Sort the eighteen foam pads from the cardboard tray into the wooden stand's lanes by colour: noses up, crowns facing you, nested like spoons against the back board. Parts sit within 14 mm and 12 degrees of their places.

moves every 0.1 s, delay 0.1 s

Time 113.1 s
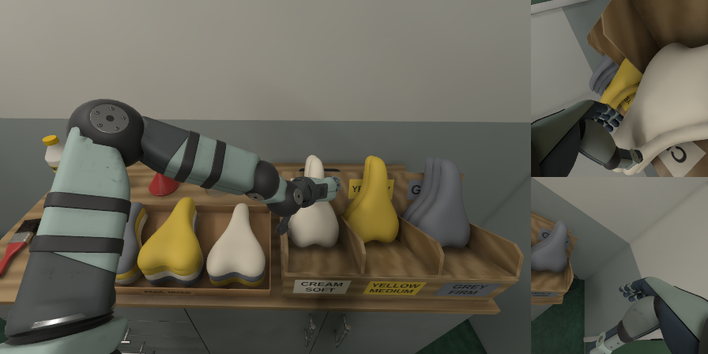C541 R633552279500600500574500567081t513490603i518589604m503590605r489590602e551507235 L533609365501551586400497503058t513495604i518424605m504426605r490425602e449542319 E523541

hold
hold
Lt500501500
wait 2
L499493493t500503500i500497500m500497500r500497500
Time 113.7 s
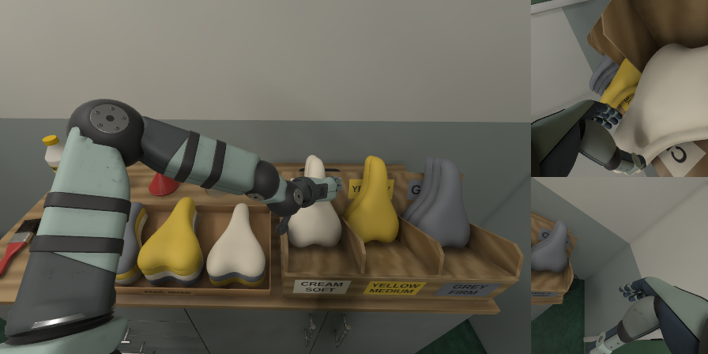C541 R633552279500600500574500567081t513490603i518589604m503590605r489590602e551507235 L533609365501551586400497503064t512499604i518423605m504423605r490422602e449542319 E523541

L498486486i500496500m500496500r500496500
L492480480t500503500i500497500
L483479479498500501500
L466486488495499501500
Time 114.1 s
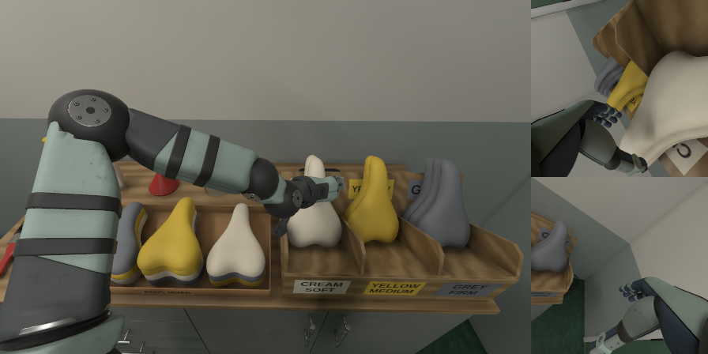C541 R633552279500600500574500567081t513490603i518589604m503590605r489590602e551507234 L531603359501552586400497503071t512502604i518419605m504419605r490418602e447538316 E523541

L452497498491499500500e447506492
L444503504488499500500e438517491
L443504506487500500500
L444504506486500500500
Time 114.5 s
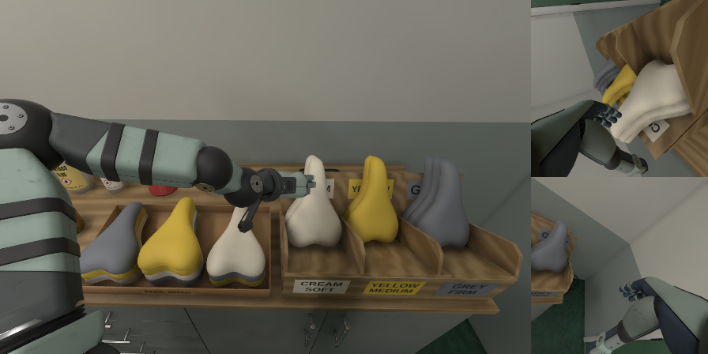C541 R633552280500600500574500568081t513490603i518589604m503590605r489590602e552507235 L511602358500563578400497503071t512503604i518419605m504419605r490418602e427539312 E523541

L446504506485499500500
L447505506485499500500
L447506506484499501500
L446506506483499501500
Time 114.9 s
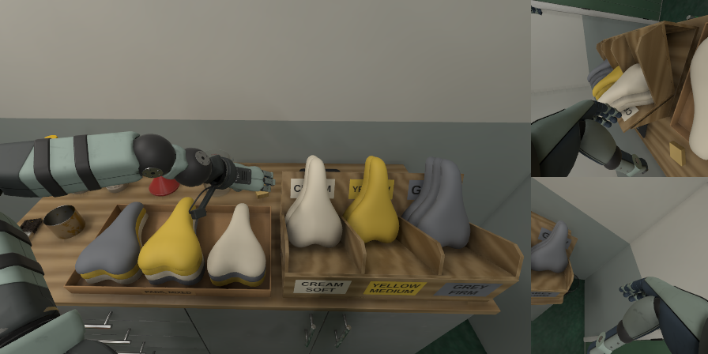C541 R633552280500600500574500567081t513490603i518589604m503590605r489590602e552507235 L485606361500580559400498503071t512503604i518419605m504419605r490418602e402551301 E523541

L446507507483499500500
L447509507483499500500
L447511507482500501500
L448513507482500501500
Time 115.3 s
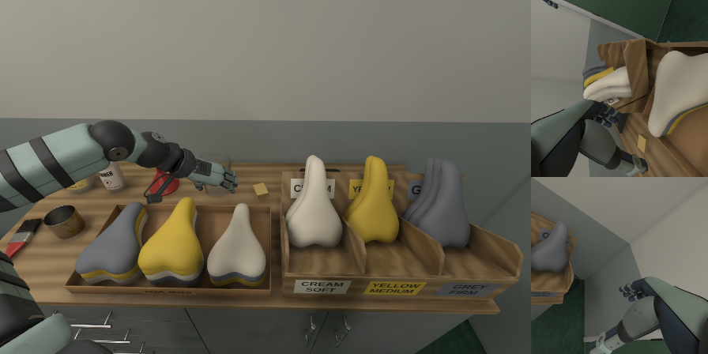C541 R633552280500600500574500567081t513490603i518589604m503590605r489590602e552507235 L463610363500593537400499503071t512503604i518419605m504419605r490418602e396558296 E523541

L450516508482499501500
L453522507483499501500
L459525506485499501500
L472525504490500501500
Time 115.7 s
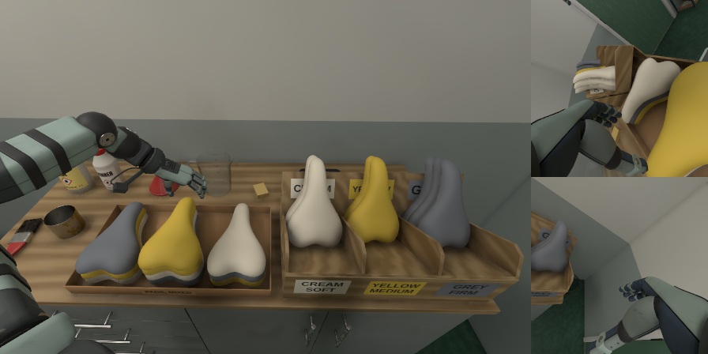C541 R633552280500600500574500567081t513490603i518589604m503590605r489590602e552507235 L442620366500599512400500502071t512503604i518419605m504419605r490418602e399556300 E523541

L486521501495500501500
L495512499
L499503498
hold
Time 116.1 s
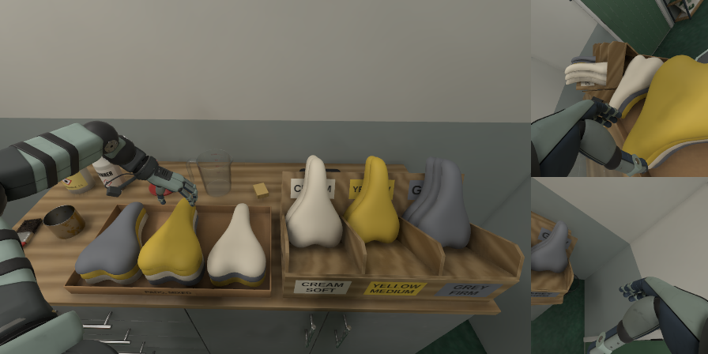C541 R633552279500600500574500567081t513490603i518589604m503590605r489590602e552507234 L438626366499600508400499502071t512503604i518419605m504419605r490418602e401557302 E523541

L501499498500500500500
hold
hold
hold
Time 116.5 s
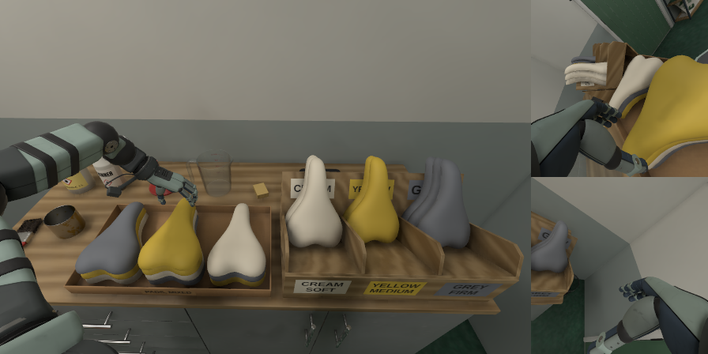C541 R633552280500600500574500567081t513490603i518589604m503590605r489590602e552507235 L438626367500600508400499502071t512503604i518419605m504419605r490418602e401557302 E523541

hold
L502498497
hold
hold
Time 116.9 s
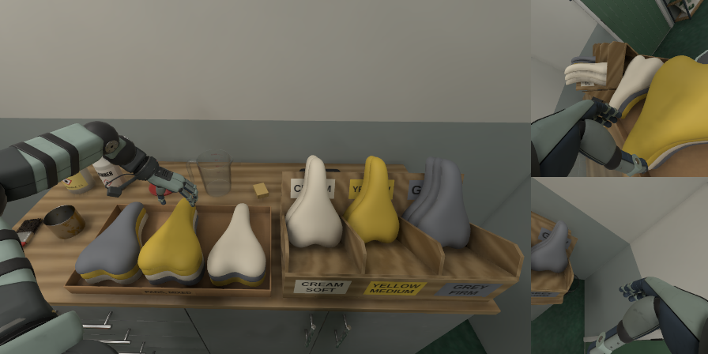C541 R633552280500600500574500567081t513490603i518589604m503590605r489590602e552507235 L439626366500600508400499502071t512503604i518419605m504419605r490418602e401557302 E523541

hold
L500505499
L500512499
L500519499
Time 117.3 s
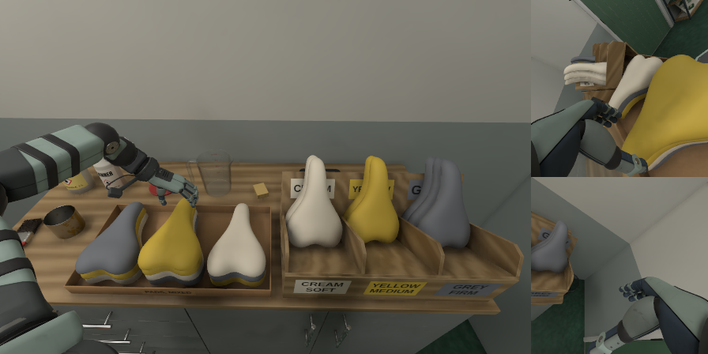C541 R633552280500600500574500567081t513490603i518589604m503590605r489590602e552507235 L439627366499600508400499502071t512503604i518419605m504419605r490418602e401557302 E523541

L500522499501500499500t500498500i500502500m500502500r500503500e497515503
L499518499t500497500m500501500r500504500
L499512499t500490501i500505501m500503500
Lt500498500i500502500
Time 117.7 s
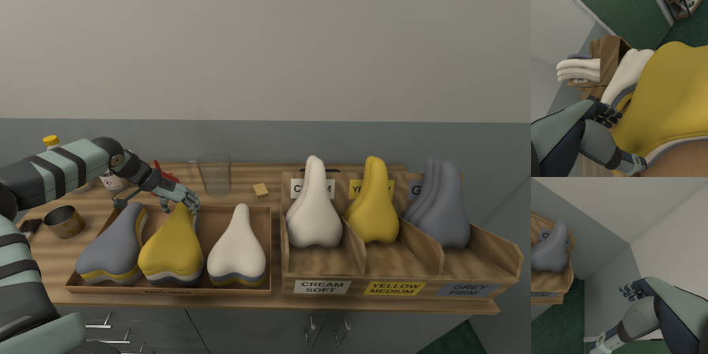C541 R633552280500600500574500567081t513490603i518589604m503590605r489590602e552507235 L438636367500600508400500502066t512499605i518422606m504420605r490422602e401562304 E523541

L501501498t500492500i500504500m500503500
L501499498t500503499i500499499m500501500
Lt500503500i500499500
Lt500499500i500501500m500502500r500503500
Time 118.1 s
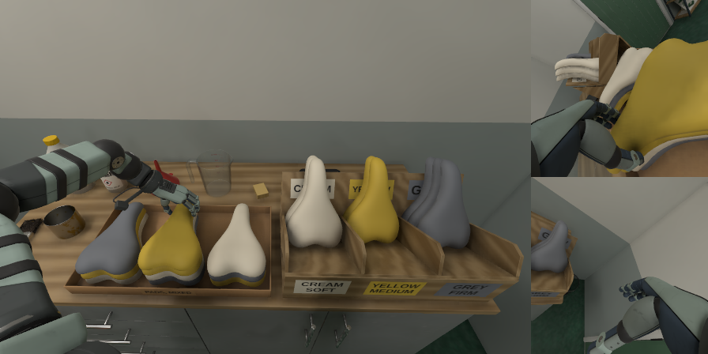C541 R633552279500600500574500567081t513490603i518589604m503590605r489590602e552507235 L438637367500600508400500502060t512496604i518424605m504423605r490422602e400563304 E523541

Lt500495500i500505500m500505500r500506500
Lt500496500
Lt500496500i500505500m500505500r500506500
Lt500496500i500505500m500505500r500505500
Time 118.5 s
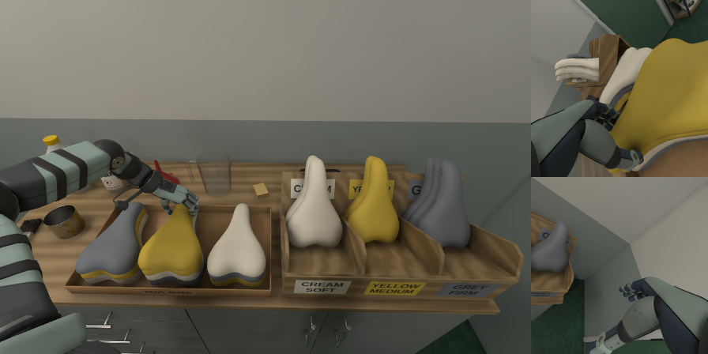C541 R633552280500600500574500567081t513490603i518589604m503590605r489590602e552507235 L438637367500600508400500502054t513494605i518427605m504427605r490427602e401563304 E523541

Lt500496500i500505500m500505500r500505500
Lt500501500i500499500m499505500r500505500
Lt500499500i500501500m499500500
Lt500490500i500505500m500501500
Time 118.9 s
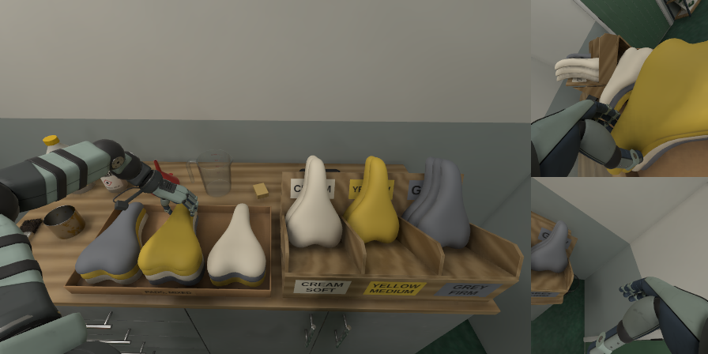C541 R633552280500600500574500567081t513490603i518589604m503590605r489590602e552507235 L438637367500600508400500502051t513493605i518429605m503431605r490434602e400563304 E523541

Lt501481498i500510499m500503499
L500498499t501477497i500513499m500506499r500503500
L500491498m500506499
L501483498t502478496i500514499m500508499
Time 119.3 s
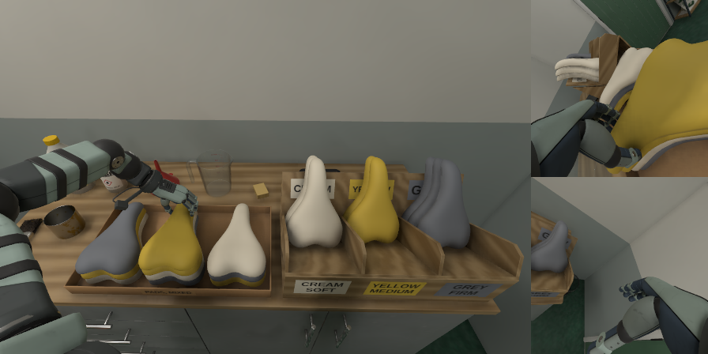C541 R633552280500600500574500567081t513490603i518589604m503590605r489590602e552507235 L438636367500600508400500502046t512490605i518431605m503432605r490434602e401562303 E523541

L502472498i500514498r500504500
L503462498
L512455498502500500500t501479496
L522454497504500500500
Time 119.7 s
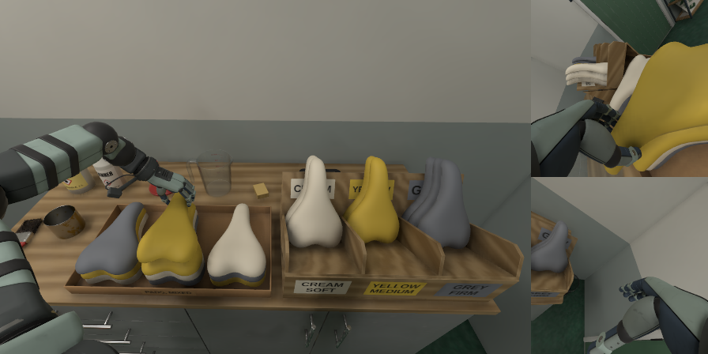C541 R633552279500600500574500567081t513490603i518589604m503590605r489590602e552507235 L440621367501600510400500502043t513488605i518432605m503433605r490436602e401556301 E523541

L532457496505500500500t500480496r500504499
L539462496506500500500
L544467496507500500500
L546471496508500500500
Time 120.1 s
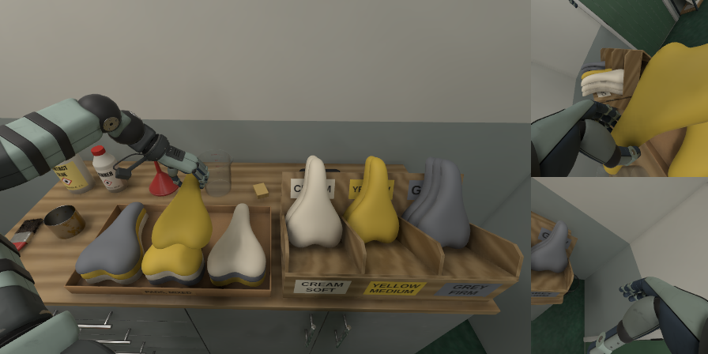C541 R633552280500600500574500567081t513490603i518589604m503590605r489590602e552507235 L456605366500598519400500502041t513487604i518433605m503434605r490437602e402551300 E523541

L548474496509500499500
L549477495509500499500
L550479495509500499500t501479496i499514498m501508499r500503500e516489509
L551480495509501500500e520487510
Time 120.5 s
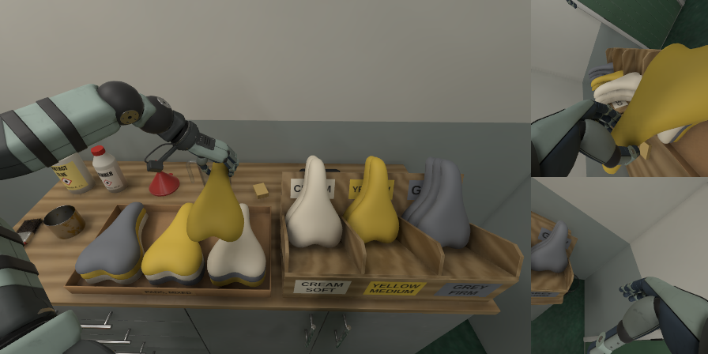C541 R633552280500600500574500567081t513490603i518589604m503590605r489590602e552507235 L474596366500595530400500502039t513486604i518434605m503435605r490438601e405547301 E523541

L551482495509501500500
L552483495509500499500
L552485495509500499500t500479495r500503500
L552486495510501500500
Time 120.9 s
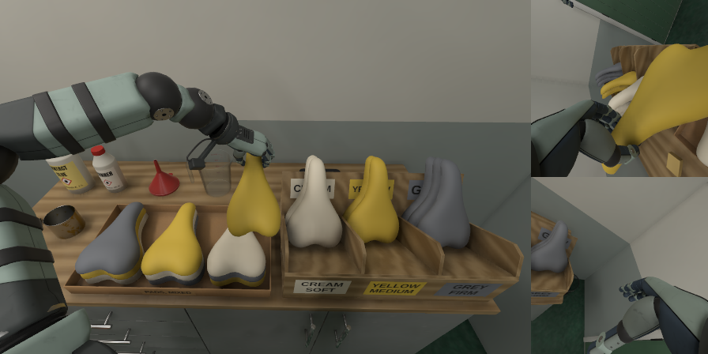C541 R633552280500600500574500567081t513490603i518589604m503590605r489590602e552507235 L495589365501591542400500502036t513485604i517436605m504437605r490439602e414540305 E523541

L552487495510501500500
L552488495510500499500r500504499
L552490496510500499500e540490508
L553491496511501499500e543492507
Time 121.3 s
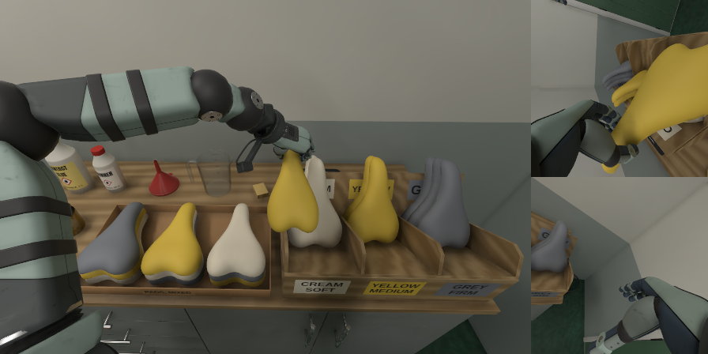C541 R633552279500600500574500567081t513490603i518589604m503590605r489590602e551507235 L521583364501582557400499503034t512484604i517437605m504438605r489440602e434531309 E523541

L553492496511501500500e546492504
L552493496511500500500e549493502
L552495495511500500500
L553495495512501499500
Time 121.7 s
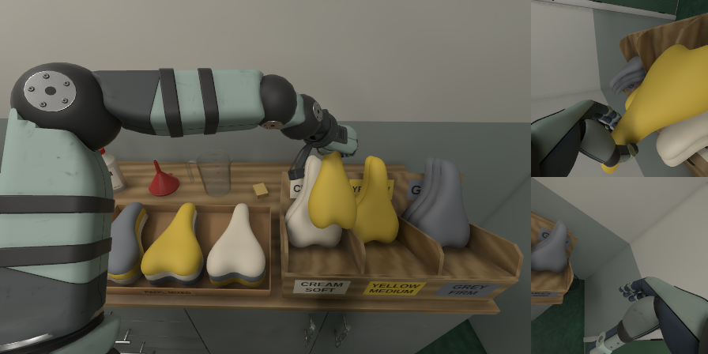C541 R633552279500600500574500567081t513490603i518589604m503590605r489590602e551507235 L543580363501572569400499503032t512482604i517437605m504438605r489440601e454528309 E523541

L553497496512501499500
L552499496512500499500
L550502496512500500500t501481495i500514497m500508498
L547503497512500500500e549516491
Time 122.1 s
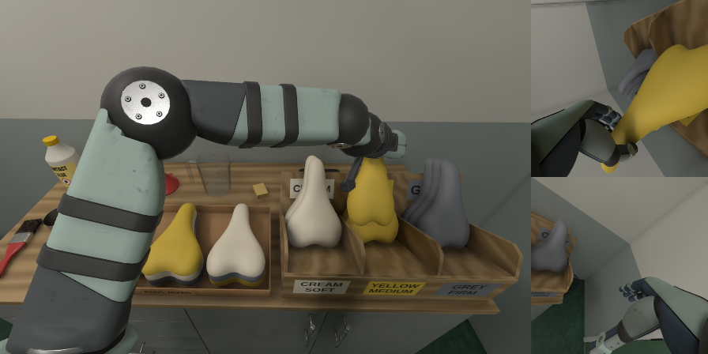C541 R633552279500600500574500567081t513490603i518589604m503590605r489590602e551507235 L566580363502559581400498503031t512482604i517438605m504439605r489441601e477530305 E523541

L537503497510501499500
L525503498507501499500
L511501499
hold
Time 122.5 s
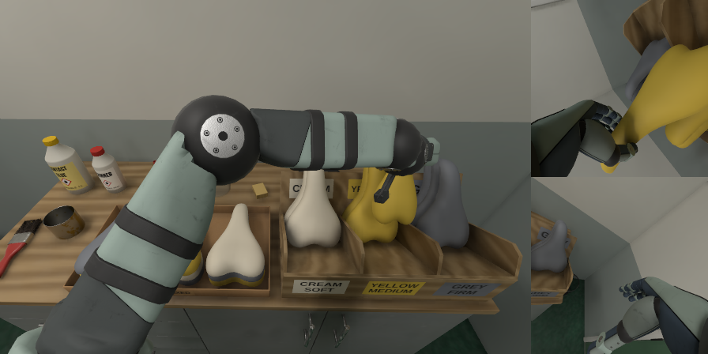C541 R633552279500600500574500567081t513490603i518589604m503590605r489590602e550507235 L578581362503551586400498504029t512482604i517439605m504440605r489442601e487534303 E523541

hold
hold
hold
hold
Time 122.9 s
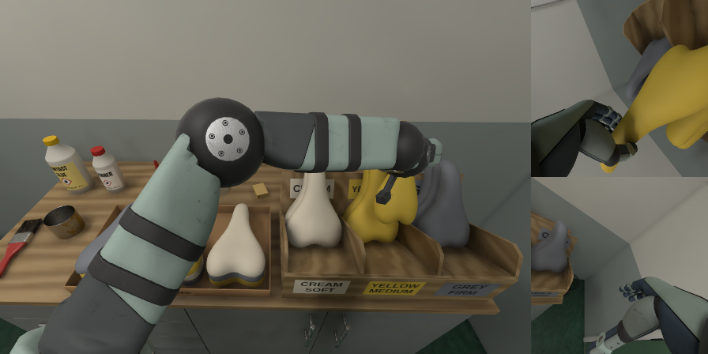C541 R633552279500600500574500567081t513490603i518589604m503590605r489590602e551507235 L579581362503550586400498504028t512481604i518440605m504441605r490442601e488535303 E523541

L498499500m500505499r500502500
L496499501
hold
Lr500503500
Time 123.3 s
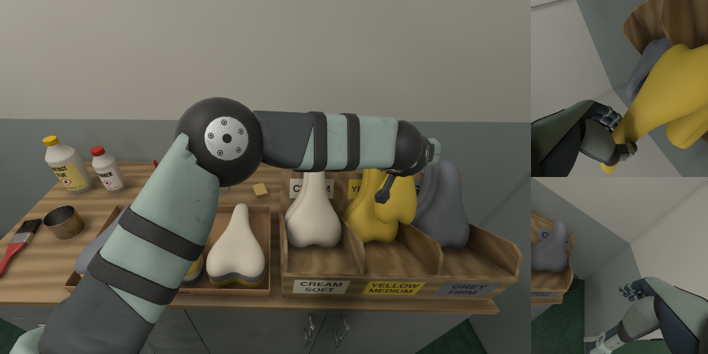C541 R633552279500600500574500567081t513490603i518589604m503590605r489590602e551507235 L578581363503550586400498504027t512480604i517440605m503441605r489442601e488535303 E523541

hold
hold
L499508497501500500500r501504499
L498518495
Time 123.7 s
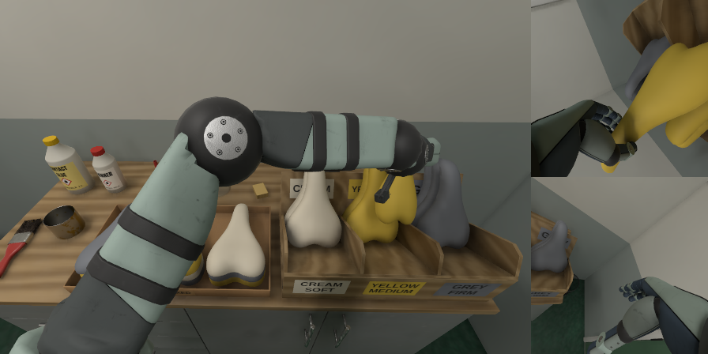C541 R633552279500600500574500567081t513490603i518589604m503590605r489590602e551507235 L578581363503550586400498504027t512480604i517440605m503442605r489443602e488535303 E523541

L497530493501499501500
L497539492
L498545493501500501500e509521509
L498543496501500500500e509523510
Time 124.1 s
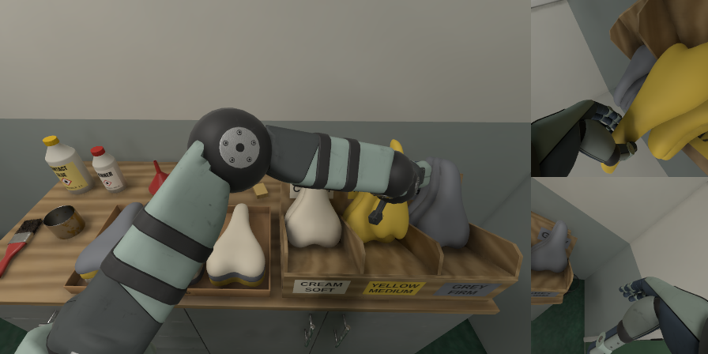C541 R633552279500600500574500567081t513490603i518589604m503590605r489590602e551507235 L578598360501549587400497503026t512480604i517441605m503442605r490444602e491541306 E523541

L498533503e507520508
L498520510e505515506
L498512511e503512505
L498508508t501487497i500507498m500503499r500502500e502510504
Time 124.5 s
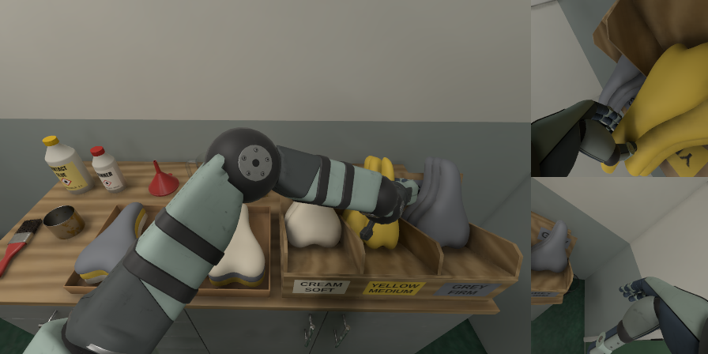C541 R633552279500600500574500567081t513490603i518589604m503590605r489590602e551507235 L577608363501548588400497503026t512480604i517441605m503442605r490444602e492546308 E523541

Lt500496500i500502500m500501500r500501500e502507503
L498500501t500501500i500499500m500499500r500499500
hold
Li500499500m500499500r500499500
Lt500500499i500499500m500499500r500499500
